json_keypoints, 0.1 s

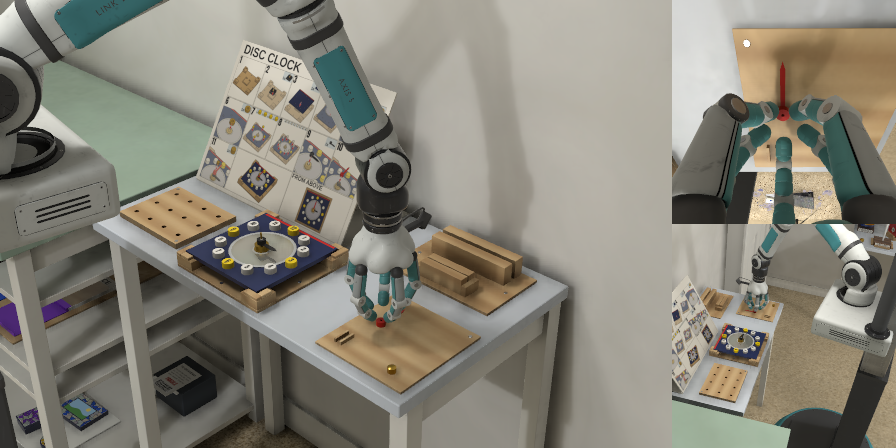R 535 -198 42, 0 0 -100, -70 -71 0, 29, tips 0 -22 147, 21 -7 147, 13 18 147, -13 18 147, -21 -7 147. Base. Camera -260 -1207 923, 50 71 -49, 81 -58 -1
{"arm": {"points": [534.8, -198.4, 161.6, 552.4, -180.8, 41.7, 518.1, -215.5, 41.6], "thumb": [0.0, -22.2, 146.7], "index": [20.9, -6.6, 146.6], "middle": [13.3, 17.9, 146.7], "ring": [-13.4, 18.2, 146.5], "little": [-21.0, -7.0, 146.7]}, "base": [0.0, 0.0, 0.000]}

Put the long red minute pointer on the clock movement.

{"arm": {"points": [534.2, -198.1, 156.8, 551.8, -180.5, 36.9, 517.4, -215.4, 36.7], "thumb": [0.0, -22.9, 146.0], "index": [20.8, -6.5, 146.6], "middle": [13.2, 17.8, 146.8], "ring": [-13.6, 18.3, 146.8], "little": [-20.9, -6.9, 146.8]}, "base": [0.0, -0.1, 0.000]}
